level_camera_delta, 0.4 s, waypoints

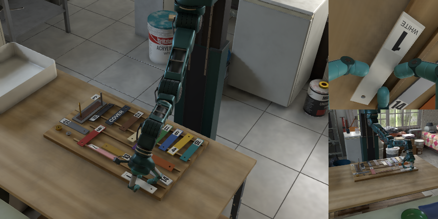R -43 1297 1123, 4 100 4, 56 -6 82, 39, tips 0 -32 136, 23 13 135, -22 13 135. Base. Camera 1326, 2 64 77, 100 -3 0

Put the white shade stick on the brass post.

R558462513496514504485t500503499i498499499m503499498 B500500500
